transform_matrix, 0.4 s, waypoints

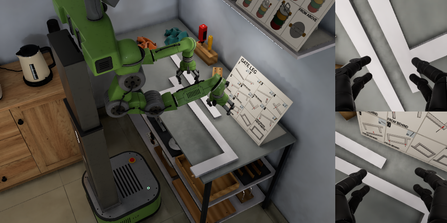R 547 -254 160, 34 16 -93, 42 -91 -1, 90, tips 18 -53 146, 18 53 146, -18 53 146, -18 -52 146. L 542 73 92, 0 -6 -100, -87 49 -3, 76, tips 18 46 147, 18 -46 147, -18 -46 146, -18 46 146. Base. Camera -294 -1223 1463, 32 60 -73, 88 -48 -1
right matrix: 0.841 0.421 0.339 0.547 0.388 -0.907 0.164 -0.254 0.376 -0.006 -0.927 0.160; gripper: 0.090; thumb: 0.018 -0.053 0.146; index: 0.018 0.053 0.146; middle: -0.018 0.053 0.146; ring: -0.018 -0.052 0.146
left matrix: -0.495 -0.869 0.001 0.542 -0.868 0.494 -0.059 0.073 0.051 -0.031 -0.998 0.092; gripper: 0.076; thumb: 0.018 0.046 0.147; index: 0.018 -0.046 0.147; middle: -0.018 -0.046 0.146; ring: -0.018 0.046 0.146
base: 0.000 0.000 0.000

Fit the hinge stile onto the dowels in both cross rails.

right matrix: 0.841 0.421 0.340 0.547 0.391 -0.907 0.156 -0.252 0.374 0.002 -0.928 0.161; ring: -0.018 -0.053 0.146
left matrix: -0.092 -0.996 0.002 0.603 -0.996 0.092 0.008 0.112 -0.008 -0.002 -1.000 0.089; gripper: 0.077; thumb: 0.018 0.047 0.147
